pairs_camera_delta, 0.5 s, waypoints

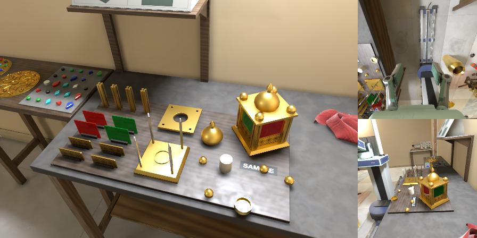R 164 249 240, 6 74 67, -30 65 -70, 68. Camera 659, -6 -74 -67

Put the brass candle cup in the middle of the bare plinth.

position x=+9 y=-50 z=+193 rotation rx=+0.0 ry=+0.0 rz=+0.0
